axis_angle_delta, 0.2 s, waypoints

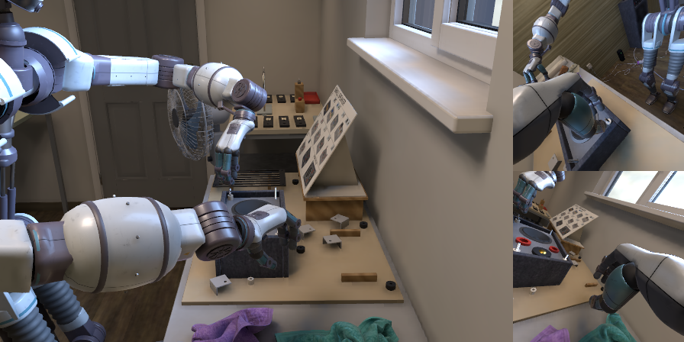R 680 -261 1036, 31 34 -89, 59 66 46, 40, tips 21 27 153, 33 88 155, 9 88 155. L 548 172 1040, 0 0 -100, 35 94 0, 22, tips 21 -37 154, 33 -79 155, 9 -80 155. Base. Camera 657 -1186 1588, -2 93 -37, 100 1 -3

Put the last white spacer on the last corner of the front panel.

right position: 0.0 0.0 0.0; gripper: 4.0; thumb: 0.0 -0.1 0.0; middle: 0.0 0.0 0.0
left position: 0.4 -2.4 0.6; rotation: -0.04 -0.06 1.00 5.0; gripper: 2.5; thumb: 0.0 0.3 0.0; index: 0.0 -0.2 0.0; middle: 0.0 -0.2 0.0
base: 0.0 0.0 0.0
